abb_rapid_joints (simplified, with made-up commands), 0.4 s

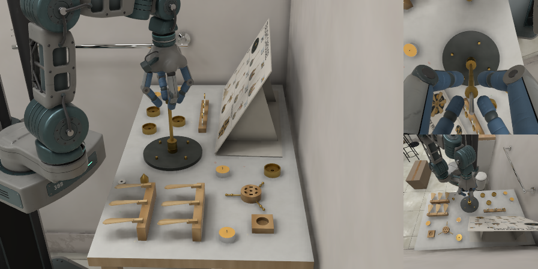R joints 8 -81 0 108 0 71 -68, 316 285 181, 0 0 -100, -78 62 0, 35, tips 0 -27 157, 27 0 157, 0 27 157, -27 0 157. Torso joints 577. Base. Camera 1058 -693 803, -47 72 -52, 85 53 -3
MoveAbsJ [7.6,-81.0,0.5,108.3,-0.3,71.3,-68.0], v10, fine, tool0;
g_MoveTo 35.4;
Set_thumb [0.0,-27.2,157.4];
Set_index [27.0,0.0,157.3];
Set_middle [0.0,27.2,157.5];
Set_ring [-27.3,0.0,157.5];
Set_torso [577.0];
Set_base [0.0,0.0,0.0];

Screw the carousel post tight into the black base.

MoveAbsJ [8.3,-81.9,0.7,108.1,0.3,71.0,-117.4], v10, fine, tool0;
g_MoveTo 35.3;
Set_thumb [0.0,-27.5,157.4];
Set_index [27.2,0.0,157.4];
Set_middle [0.0,27.7,157.6];
Set_base [0.1,0.0,0.0];
